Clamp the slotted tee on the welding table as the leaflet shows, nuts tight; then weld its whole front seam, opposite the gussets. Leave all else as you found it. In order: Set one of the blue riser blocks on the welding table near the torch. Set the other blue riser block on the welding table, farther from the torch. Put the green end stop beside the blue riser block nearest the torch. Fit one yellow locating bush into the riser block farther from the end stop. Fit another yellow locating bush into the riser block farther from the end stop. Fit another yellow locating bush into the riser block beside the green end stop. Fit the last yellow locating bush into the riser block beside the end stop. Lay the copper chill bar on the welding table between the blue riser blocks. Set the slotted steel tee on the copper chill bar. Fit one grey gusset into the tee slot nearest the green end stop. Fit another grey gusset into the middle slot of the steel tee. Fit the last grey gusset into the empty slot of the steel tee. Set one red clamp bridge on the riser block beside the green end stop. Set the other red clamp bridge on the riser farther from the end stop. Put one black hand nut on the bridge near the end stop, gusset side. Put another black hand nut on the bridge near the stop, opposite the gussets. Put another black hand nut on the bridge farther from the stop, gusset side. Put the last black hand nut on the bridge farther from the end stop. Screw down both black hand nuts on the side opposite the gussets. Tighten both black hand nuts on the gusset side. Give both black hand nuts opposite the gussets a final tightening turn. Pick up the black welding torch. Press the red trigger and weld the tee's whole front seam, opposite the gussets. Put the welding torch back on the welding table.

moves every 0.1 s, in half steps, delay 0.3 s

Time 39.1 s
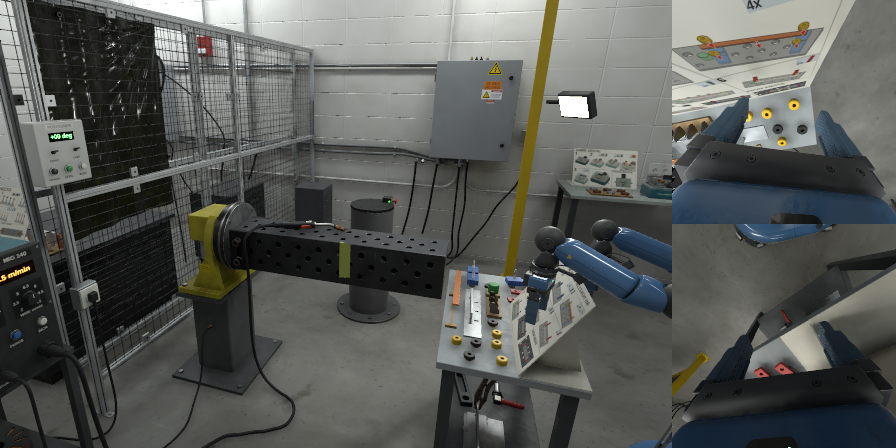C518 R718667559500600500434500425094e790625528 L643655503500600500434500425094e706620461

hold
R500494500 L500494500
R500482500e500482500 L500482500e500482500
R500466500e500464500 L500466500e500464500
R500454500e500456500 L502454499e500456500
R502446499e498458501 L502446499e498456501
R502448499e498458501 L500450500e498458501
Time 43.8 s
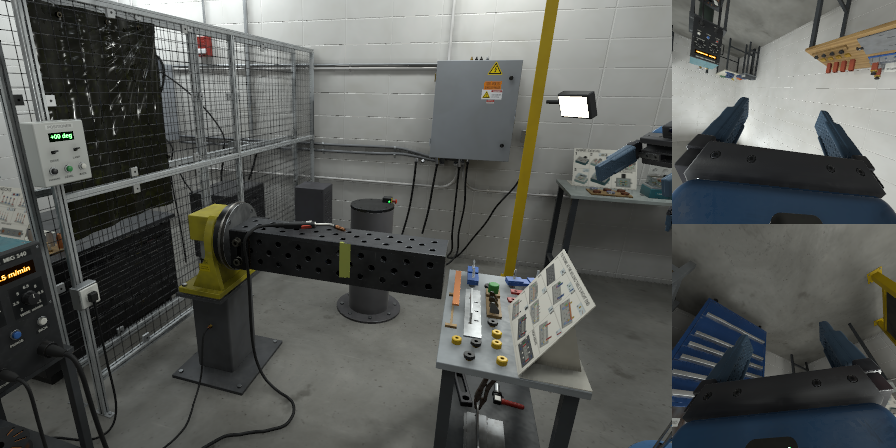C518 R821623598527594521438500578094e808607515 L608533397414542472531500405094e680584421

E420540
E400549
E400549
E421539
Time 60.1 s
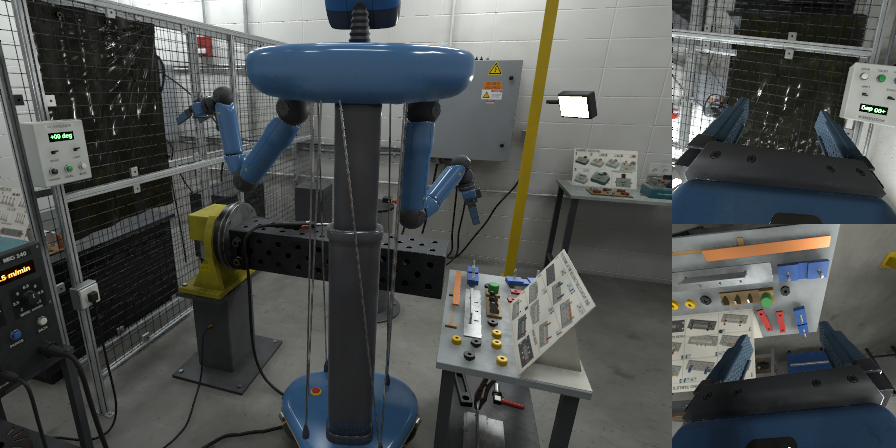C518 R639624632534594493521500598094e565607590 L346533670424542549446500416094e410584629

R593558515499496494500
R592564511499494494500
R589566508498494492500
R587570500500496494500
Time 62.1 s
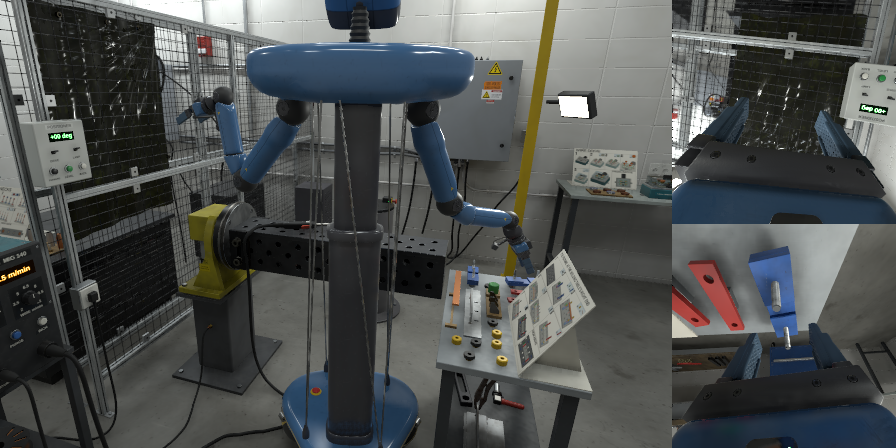C518 R699677632545589495511500599067e603599607 L346533670424542549446500416094e410584629

R498528500
R498514500
hold
hold
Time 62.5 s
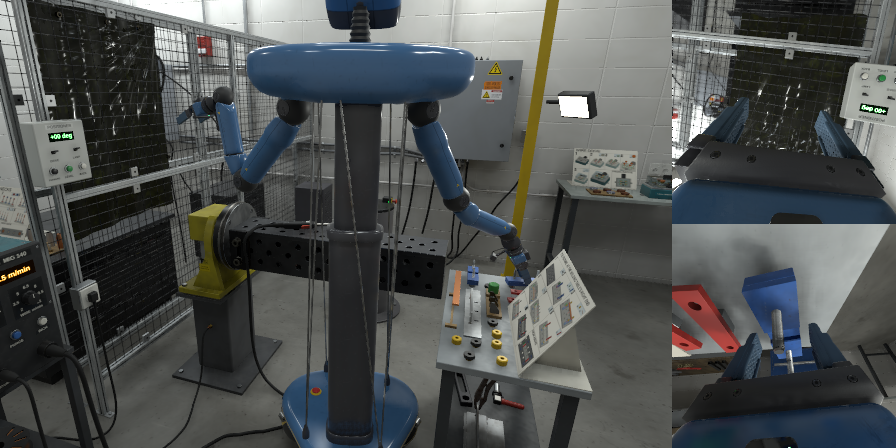C518 R699690632545589495512500599067e609595610 L346533670424542549446500416094e410584629

R500500498500500500460
R500500500500500500460
R500500500500500500460
hold
R500500500500500500460
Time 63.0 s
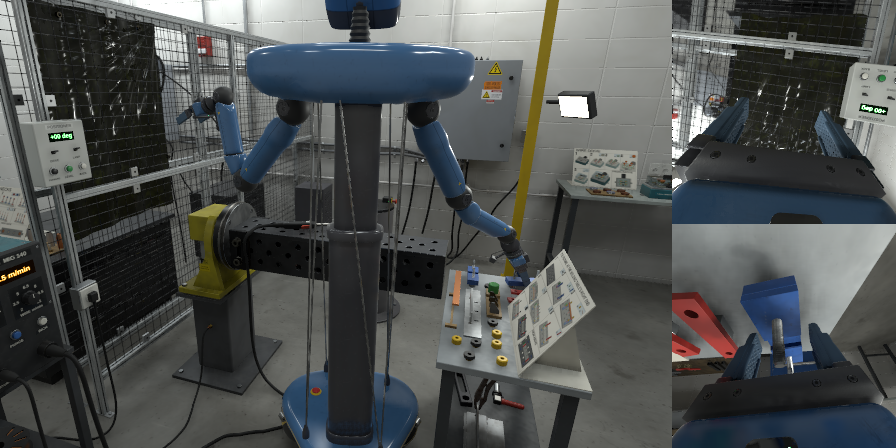C518 R699692632545589495512500599067e611594610 L346533670424542549446500416094e410584629

R500500500500500500460
R500500500500500500490
R500500500500500500490
R500500500500500500490
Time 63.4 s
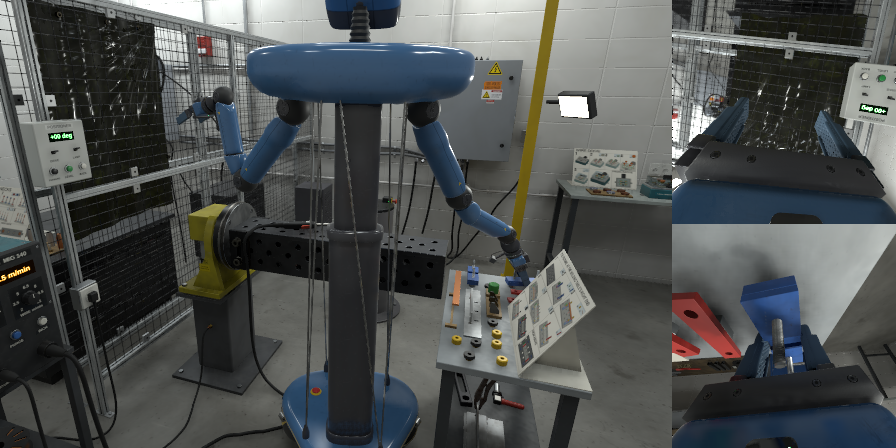C518 R699692632545589495512500599045e611594610 L346533670424542549446500416094e410584629

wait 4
R500466500
R498432500
R491400513499498496500
R466394521497494495500
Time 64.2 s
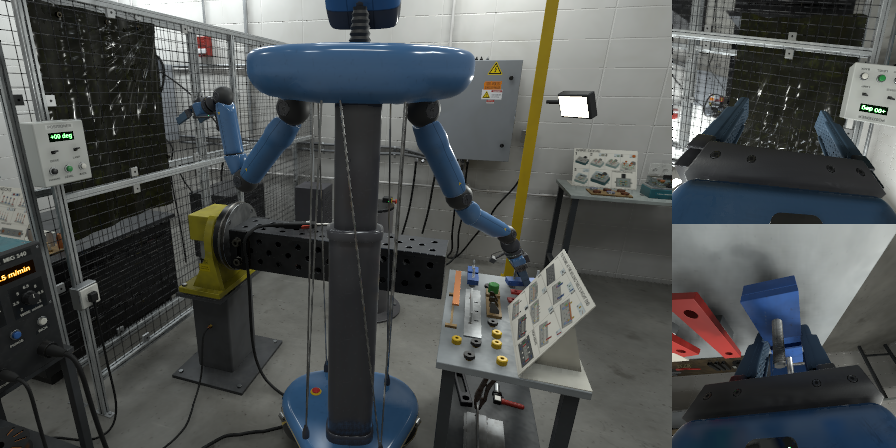C518 R699692632545589495512500599045e611594610 L346533670424542549446500416094e410584629

R441402534497490495500
R423414547499488496500
R413428554500484498500
R409436555500482498500
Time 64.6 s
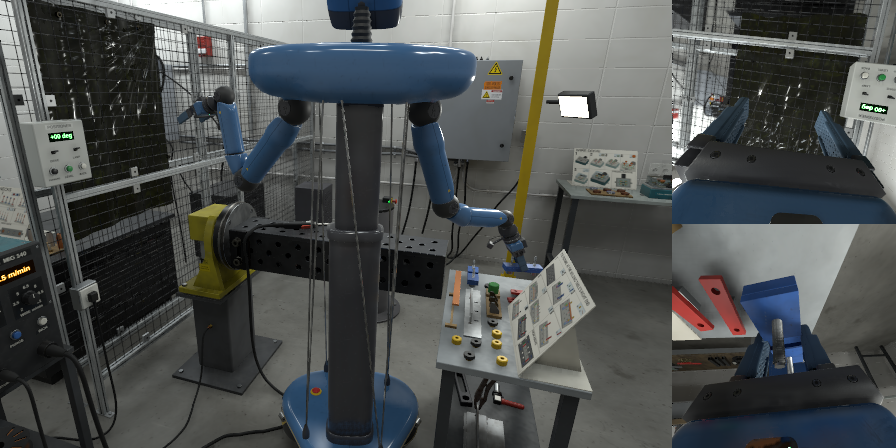C518 R692674635544589494509502600045e598601606 L347532670424542549446500416094e410584629

R404442552501480498500
R399444551501480498500
R397446547500478498500
R392440544501476498500
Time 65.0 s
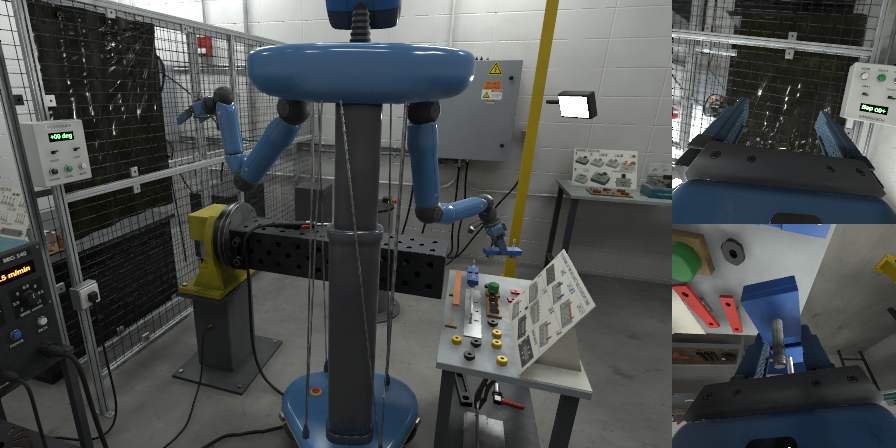C518 R672661646545590499497503600045e582605602 L346532671424542549446500416094e410584629

R389442541502476500500
R390450539502476500500
R389456535502474500500
R386456531502472500500
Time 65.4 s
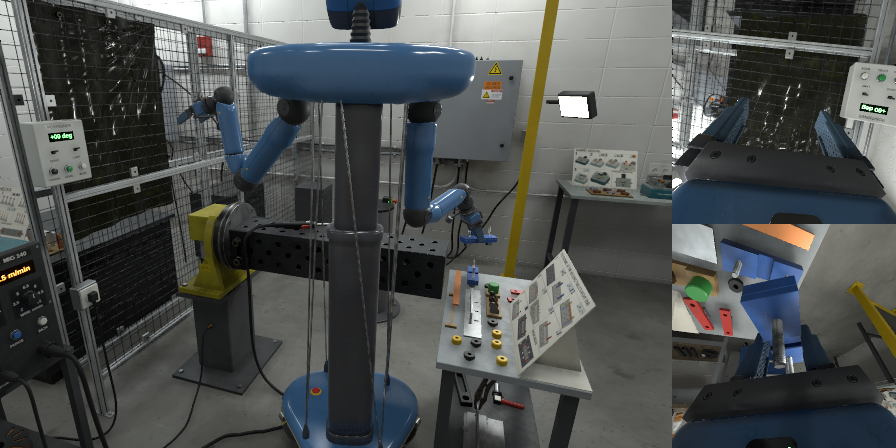C518 R649651656544590506480503598045e570607595 L346532670424542549446500416094e410584629

R383456526502470500500
R382460522502468500500
R381464518502466500500
R380466516502466500500
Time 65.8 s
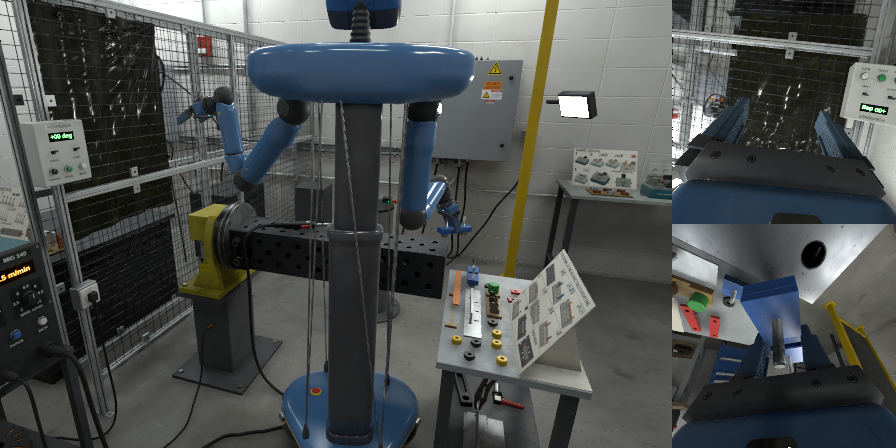C518 R624643663541590515461502592045e564606585 L346533671424542549446500416094e410584629

R378470515502464500500
R377476513502462500500
R375482512502462500500
R375488512504462501500
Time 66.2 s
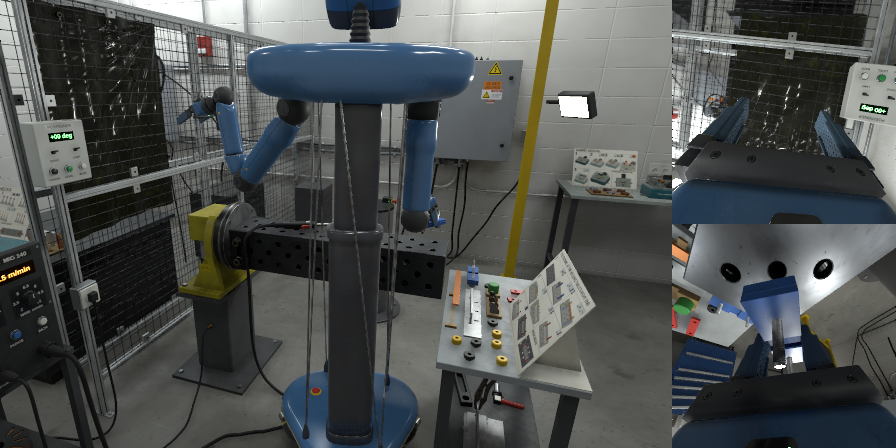C518 R598638666536590525439503579045e565605576 L346533670424542549446500416094e410584629

R375496514504462501500
R376506515502464501500
R375514520502466501500
R378520525504470501500
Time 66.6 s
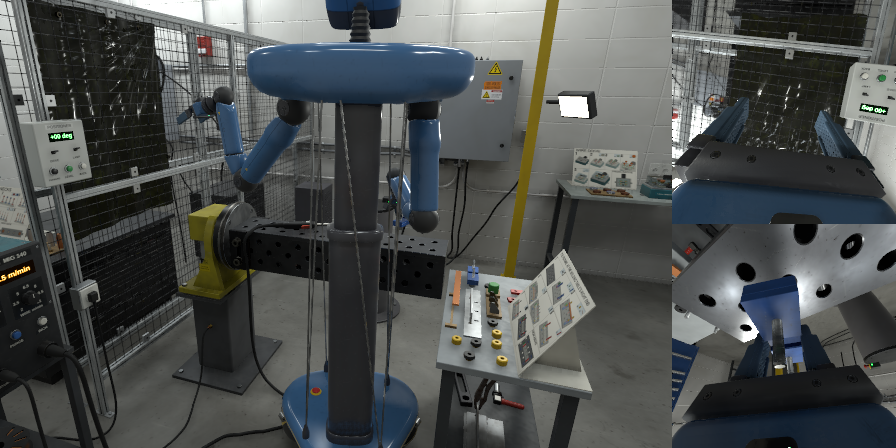C518 R571637669527590534419502559045e572604573 L346533671424542549446500416094e410584629

R389524533504476501500
R404530537504482501500
R432532532504488501500
R462530522502494501500
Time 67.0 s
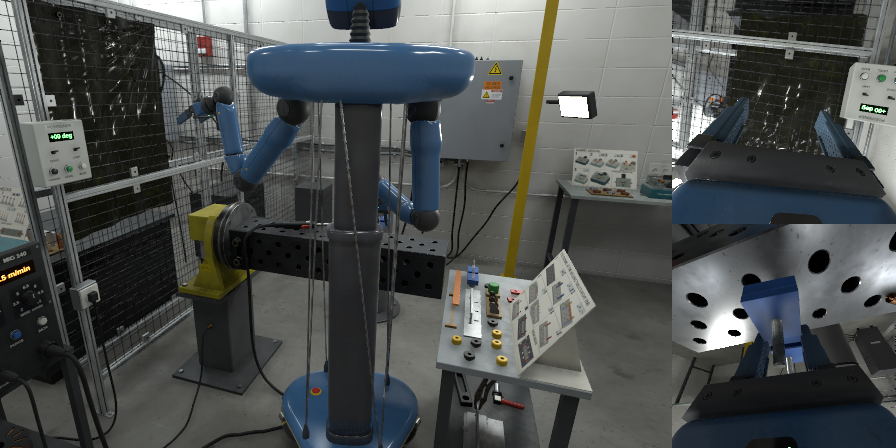C518 R545643673518590541408501538045e575606581 L346533670424542549446500416094e410584629

R484516510
hold
hold
hold
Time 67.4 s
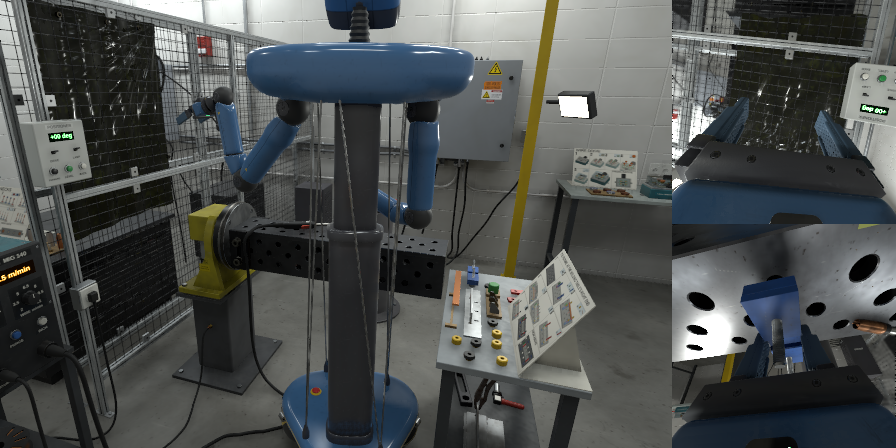C518 R533651679515589542405501531045e571607589 L346533671424542549446500416094e410584629

hold
hold
R498490500
R498488500
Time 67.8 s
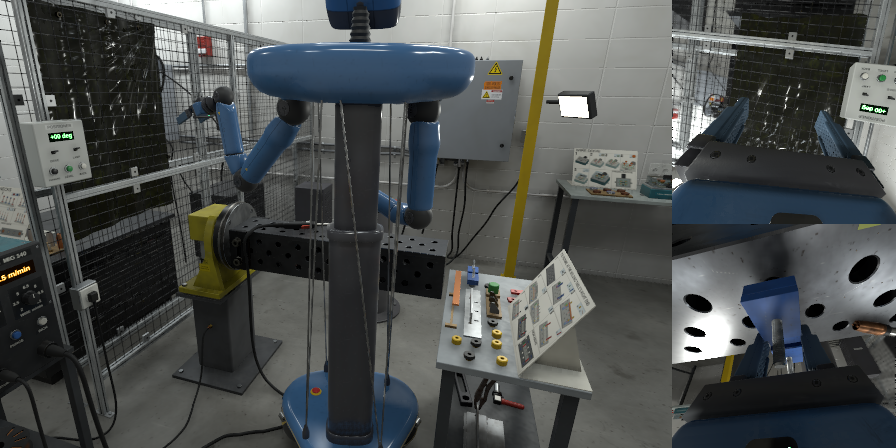C518 R533652679515589542405501531045e570607589 L346533670424542549446500416094e410584629

hold
hold
hold
hold
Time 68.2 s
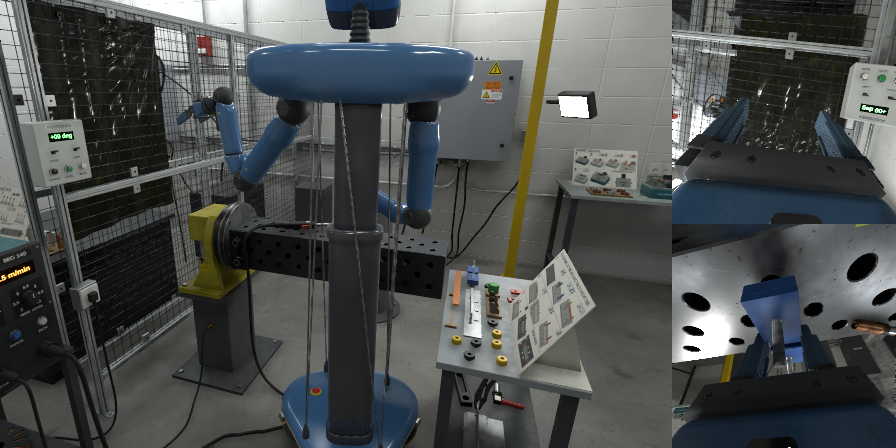C518 R533652680515589543405501531045e570607590 L346533671424542549446500416094e410584629

R499494496502498501500
R501498496
R501502496502500500500
R501502498
R500502498
R499502496
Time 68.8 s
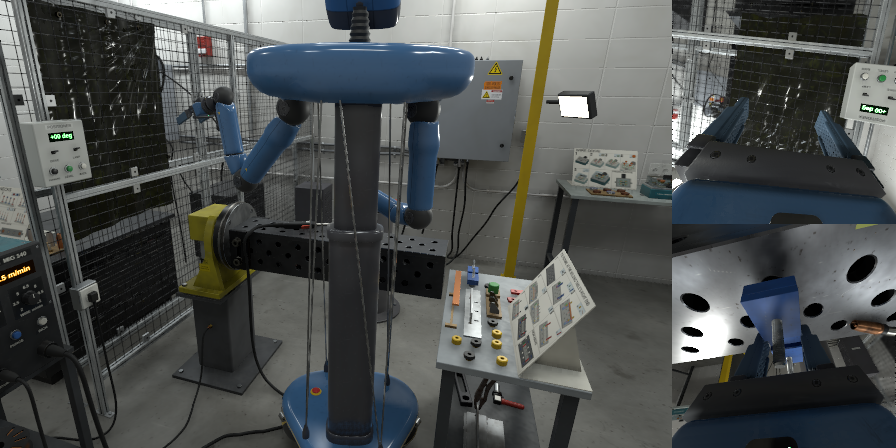C518 R533652680513589543405500531045e571607589 L346533671424542549446500416094e410584629

R499504496
R500504498
R499506496
R499502496
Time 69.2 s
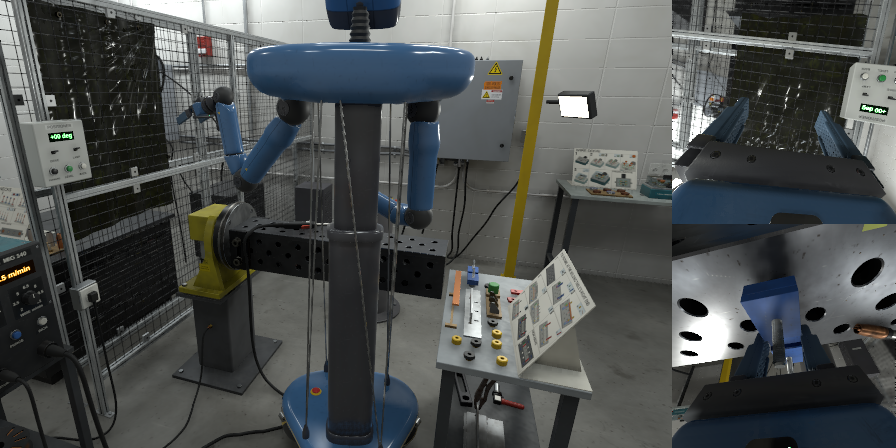C518 R533654680514589543405500531045e571607589 L346533671424542549446500416094e410584629

R499502496
R499502496
R499502496
R499500496
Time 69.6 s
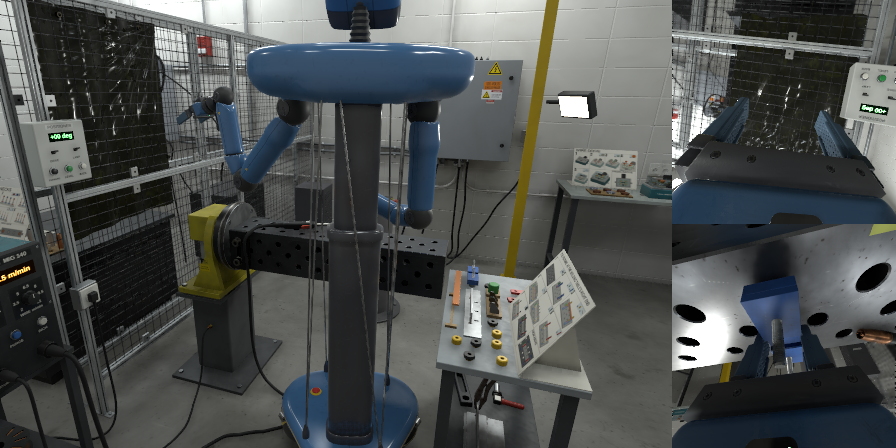C518 R533657680514589543405500531045e571607589 L346533671424542549446500416094e410584629

hold
hold
R500492498
hold
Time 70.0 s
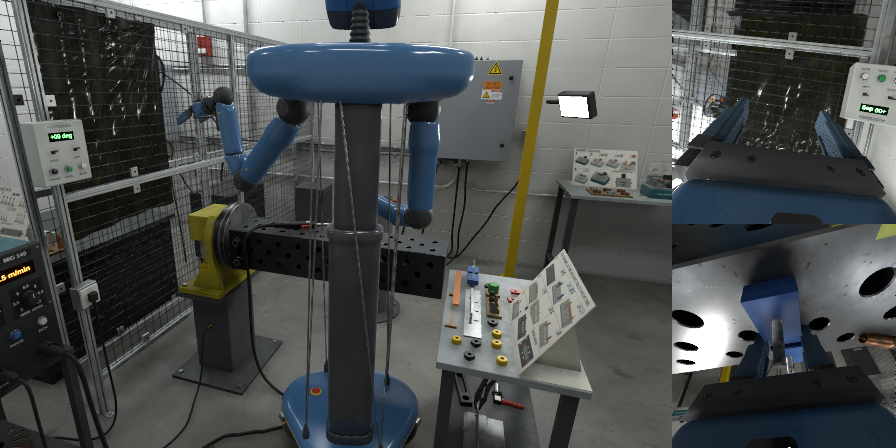C518 R533659680514589544405500531045e571607589 L346533671424542549446500416094e410584629

hold
hold
R500498498500500500511
hold
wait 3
